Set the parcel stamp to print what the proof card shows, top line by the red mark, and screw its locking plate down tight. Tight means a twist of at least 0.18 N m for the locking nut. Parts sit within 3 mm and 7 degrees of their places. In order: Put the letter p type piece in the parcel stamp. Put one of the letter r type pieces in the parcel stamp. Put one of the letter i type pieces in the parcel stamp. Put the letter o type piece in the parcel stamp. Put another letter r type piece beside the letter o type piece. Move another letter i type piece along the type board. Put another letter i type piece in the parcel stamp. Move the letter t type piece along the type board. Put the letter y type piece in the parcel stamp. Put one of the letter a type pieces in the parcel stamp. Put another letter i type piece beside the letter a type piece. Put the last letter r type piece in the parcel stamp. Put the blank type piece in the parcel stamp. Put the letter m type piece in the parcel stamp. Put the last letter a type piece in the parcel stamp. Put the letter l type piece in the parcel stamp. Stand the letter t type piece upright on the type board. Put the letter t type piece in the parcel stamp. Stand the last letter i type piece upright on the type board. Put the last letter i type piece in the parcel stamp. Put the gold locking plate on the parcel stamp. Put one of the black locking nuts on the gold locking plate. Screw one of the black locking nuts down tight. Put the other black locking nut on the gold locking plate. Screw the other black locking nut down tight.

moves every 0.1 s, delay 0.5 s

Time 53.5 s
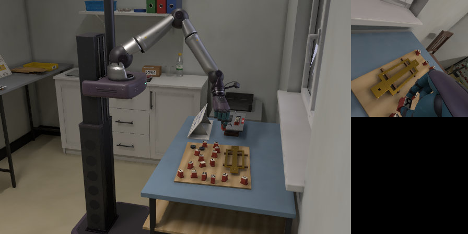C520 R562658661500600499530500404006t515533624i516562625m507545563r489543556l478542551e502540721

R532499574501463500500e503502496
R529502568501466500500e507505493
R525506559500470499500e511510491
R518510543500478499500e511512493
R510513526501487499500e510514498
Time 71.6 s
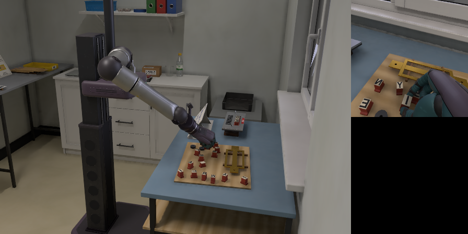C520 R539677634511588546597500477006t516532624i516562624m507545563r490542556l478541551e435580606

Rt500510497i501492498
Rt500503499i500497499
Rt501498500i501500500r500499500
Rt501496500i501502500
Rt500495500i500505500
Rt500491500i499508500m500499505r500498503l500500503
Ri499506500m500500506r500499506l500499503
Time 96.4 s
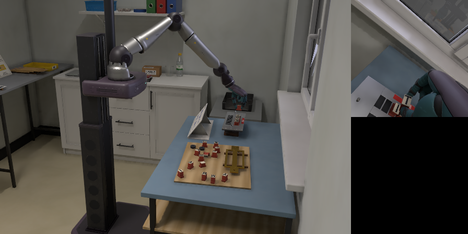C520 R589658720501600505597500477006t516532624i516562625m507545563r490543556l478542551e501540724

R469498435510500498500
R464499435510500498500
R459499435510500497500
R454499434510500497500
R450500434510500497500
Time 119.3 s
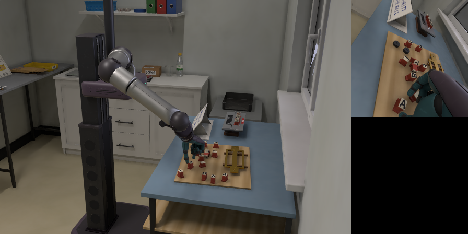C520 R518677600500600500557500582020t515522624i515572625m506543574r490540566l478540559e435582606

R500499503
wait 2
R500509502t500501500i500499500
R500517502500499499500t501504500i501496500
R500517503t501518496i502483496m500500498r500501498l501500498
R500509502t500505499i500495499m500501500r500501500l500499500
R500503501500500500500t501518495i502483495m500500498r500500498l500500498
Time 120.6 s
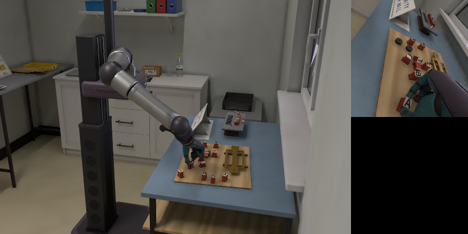C520 R519682601500600500556500583007t516531622i516563623m506544573r490541565l479539559e436586606

Rt499498501i499503501m500500502r500500502l500500502
Rt500503500i500499500m500500502r500500502l500500502
Rt500509498i501493498m500500498r499501498l500500499
Rt501511497i502489497r500500497
R499494501t501511497i502488497
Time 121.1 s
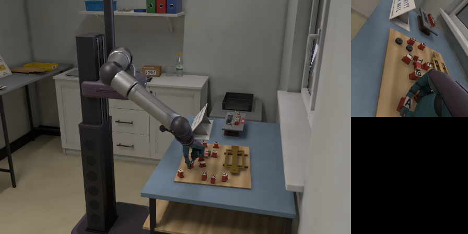C520 R519682601500600500557500583006t516532623i516562624m506543571r490540563l479539557e436586606

R499485501m500500497r500500497l501501498
R503471505500502500500t501511497m500500497l501501498
R511455512500504500500t501512497m500500497r500500497l500501498e495469502
R522449524500509500500m500500497r500501497l500500498e499463503
R535452537500513500500e507461505
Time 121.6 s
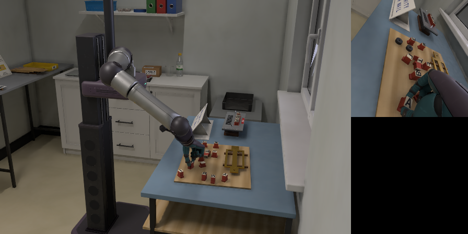C520 R519682601500600500556500583005t515533623i516563624m506543570r490540562l479539556e436586606

R544463548500517500500i501488496m500501497l500501498e517465506
R550475555500520500500r499501498
R551484559500522500500
R550491562500522499500
R548494564500523499500
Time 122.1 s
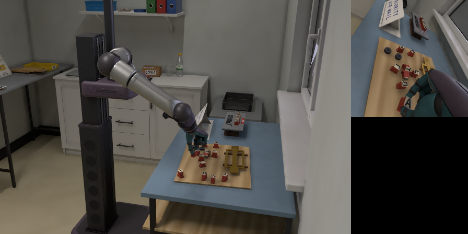C520 R523667605500600500562500579005t515533624i516563625m507543565r490541558l479540553e435576606

R545497566500523499500
R541498568500523499500
R537499571500523499500
R532499570500523499500
R527499568499522500500
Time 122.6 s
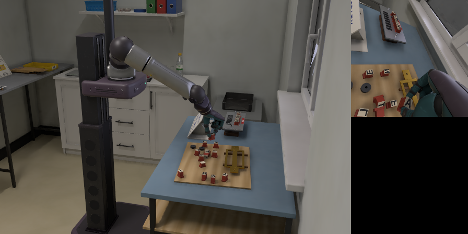C520 R547658631499600500584500554006t515533624i515563625m507544563r490542556l478541552e452558612

R523498564499521500500
R519497560499519499500
R516497558499518499500
R513498556499518499500
R511499556499517500500
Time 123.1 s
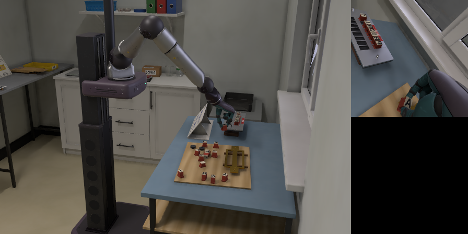C520 R562658661499600501597501523006t515533624i515563625m507544563r490542556l478541552e482538639

R509500555499517500500
R508502552499515500500
R506506546499514500500
R504510535500510500500
R502513521500506500500
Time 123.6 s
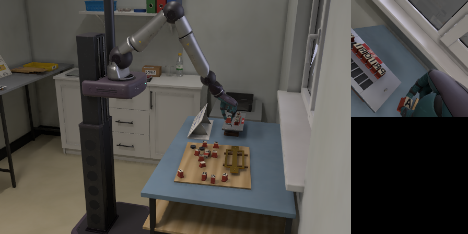C520 R570658686500600501600500496006t515533624i515563625m507544563r490542556l478541552e499529682

R500511509
R499507502
hold
hold
hold
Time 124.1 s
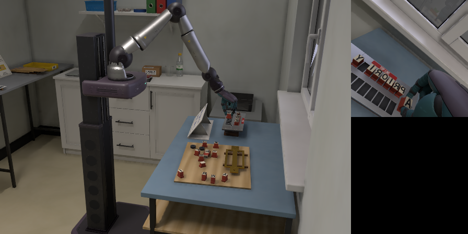C520 R573660703500600500598500478006t515533624i515563625m507544563r490542556l478541552e500532712

hold
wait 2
R498499498
R498500497
hold
hold
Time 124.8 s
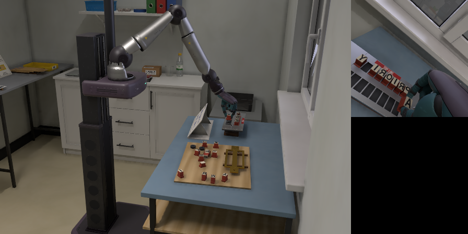C520 R573663704500600500597500477006t515533624i515563625m507544563r490542556l478541552e501535717

R499499499
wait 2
R499505499
R499512500
R498515500
R499514499
R498511499
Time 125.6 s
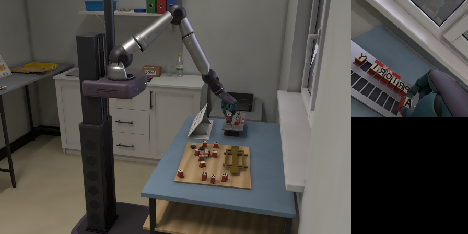C520 R573663704500600500597500477006t515533624i515563625m507544563r490542556l478541552e501535716

R499509499
R499508500
R499507500
R499505499
R499502499
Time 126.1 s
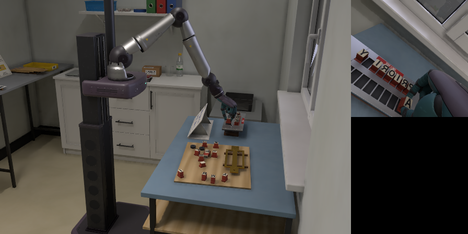C520 R573669704499600500597501477006t515533624i515563625m507544563r490542556l478541552e504539715

hold
hold
R499500499t501506498i501495498
Rt500501500i500500501
R499499499t500498500i500502500
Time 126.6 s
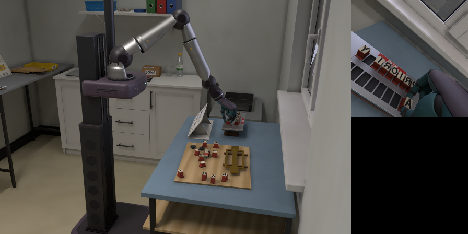C520 R573671704500600500597500477006t515532624i515562624m507544563r490542556l478541552e505541715

R499497499t500496500i500504500
R499492499t500491500i500507500m500500502r500499502l500499502
R497485497t500491500i500507500m500499506r501497503l500499504
R492477488500502500500t500494500m500498507r500499506l500499503
R485472475500504500500t500498500i500502500m500499507l501498503
R476477455500508499500m500500505r500499503l501498503
R468486440500511499500m500501504r500500502
R462495430500513500500r500500502
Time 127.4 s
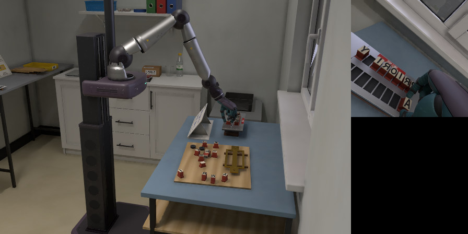C520 R573669704500600500597500477018t515524624i515569625m507544565r490541558l478541553e504540715

R460499427500513500500r500501503l500500502
R460500427500514500500r500500502
R460499427500514500500r500500502
R460499427500514500500l500501501
R459499426500514500500
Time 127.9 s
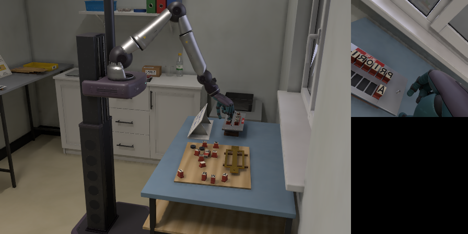C520 R564662688501600500595500468021t515522624i515572625m507543573r490540563l479538557e500531707

R460500426500513500500
R460500426500513500500
R460500427500514501500
R459500427500514501500
R460499427500514500500
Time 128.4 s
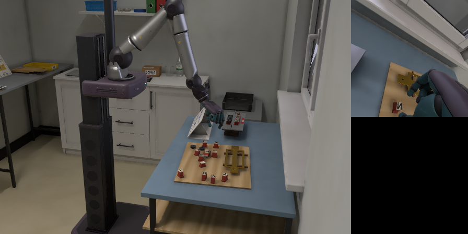C520 R546661654501600500585500447021t515522624i515572625m507544574r490540566l478539560e496527681

R460500427500514500500
R460501427500513500500
R460503428500513500500
R461509429499513500500
R463517433499513500500
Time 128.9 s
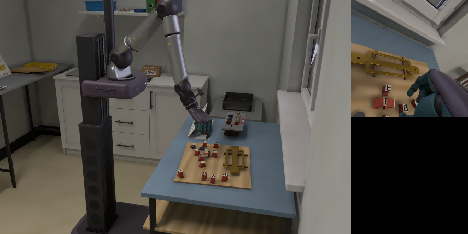C520 R530662623500600500573500431021t515522624i515572625m507544574r490540566l478539560e488527660

R469528445500511500500
R477534460500508500500
R486531478
R493523490499502500500
R497512497
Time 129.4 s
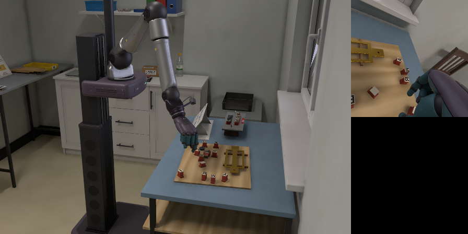C520 R515664595500600500560500420021t515522624i515572625m507544574r490540566l478539560e479529644

R499505500
hold
hold
hold
hold
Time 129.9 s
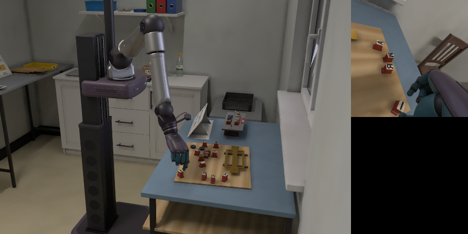C520 R507676581500600501552501415021t515522624i515572625m507544574r490540566l478539560e476541632

hold
R499499502
hold
hold
R500499501
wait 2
R499510500t500503500i500497500
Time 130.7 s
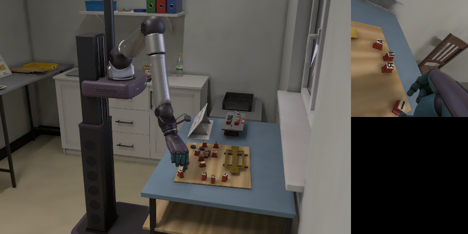C520 R507677581500600500552500415021t515522624i515572625m507544574r490540566l478539560e477543631

R500518500500499500500
R499518501t500503500
Rt501509499i501493499m500500499r500500499l501500499
R499502501t500501500i500499500m499500500r500500499l501500500
Rt501509498i501492498m500500499l501500499
Rt499496501i499503501m500500501r500500501l500500501
hold
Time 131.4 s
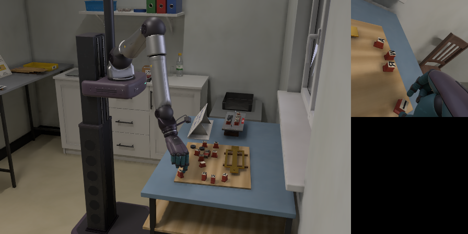C520 R508680581500600500552500415017t515524624i515569625m507544574r490540566l478539560e478546630

Rt499498501i499503501
Rt500508499i500494499m500500498r500500498l500500498
Rt500506500i500496500m499500500r500500499l500500499
Ri500497500
Ri500501500m500500501
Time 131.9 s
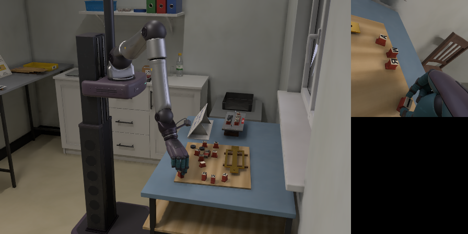C520 R508682581500600500553500415011t515529624i516566625m506543574r490540566l479539560e478547629

Rt501506498i501494498m500500499r500500499l501500499
Rt501511496i501489497m501500497r500500497l501500497
Rt501512496i501488497
R499494501t501512496i502488496m500500497r500500497
R499485501m500500497r500500497l500500498
R502469506500499500500i502488496m500500497l501501498
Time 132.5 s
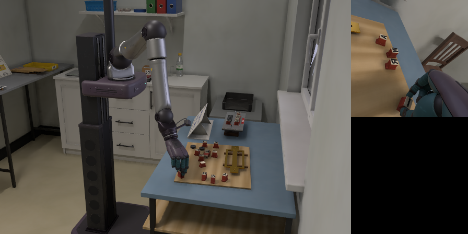C520 R508682581500600500553500415008t515531625i515565625m506543574r490540565l478539559e478547629

R508452515500497500500i501488497m500500497r500500497l501501498
R516446531500494500500m500500497r500501497l500501498
R524451549500491500500
R531464563500489500500m500500497r500501498l500500498
R536476571500488500500
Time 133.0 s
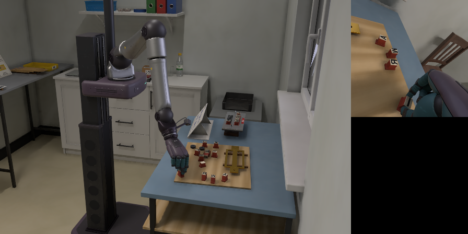C520 R507679581500600500553500415005t515533624i516563624m507543569r490540561l479539555e477543631

R537486574500487500500
R538493575500487500500m500501498r499501499l500501499
R537497575501487500500
R537499575501487500500
R538499575500487500500m500501500r500501499
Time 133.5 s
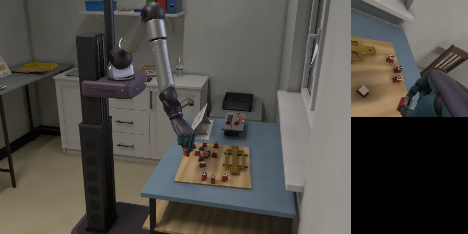C520 R515661595500600500560500420005t515533624i515563625m507543566r490541558l479541553e477528644

R538499575500487500500
R538499575500487500500
R537499575501486499500
R537499575500486499500
R537499575500487500500
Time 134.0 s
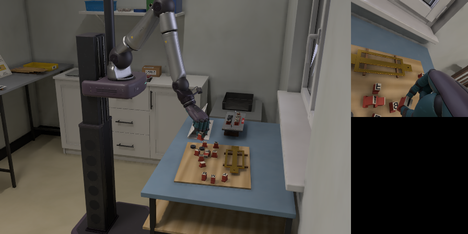C520 R533658630500600500575500434005t515533624i515563625m507544563r490542557l478541551e490523669

R538500576500487500500
R538499575500487500500
R538499574500487499500
R537500574500487500500
R534502569501488500500
